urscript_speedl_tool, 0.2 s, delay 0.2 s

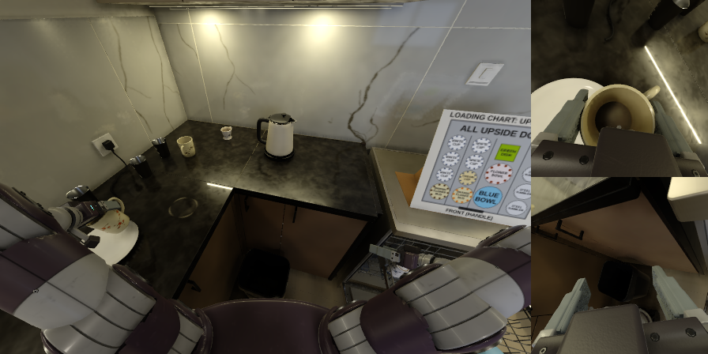R 435 660 303, -51 59 63, 83 52 19, 85. L -548 494 349, -20 72 66, 80 -26 53, 82. Base. Head 0 43. Camera 1467, 0 68 73, 100 0 0

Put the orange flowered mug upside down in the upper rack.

speedl(in_tool([0.038, -0.195, 0.076, 0.34, 0.02, 0.27]), a=5) # right
rq_move(7) # right
speedl(in_tool([-0.077, 0.254, 0.076, -0.60, -0.09, -0.23]), a=5) # left
rq_move(60) # left
set_base([0.000, 0.000, 0.00])
set_head([0.00, 0.00])
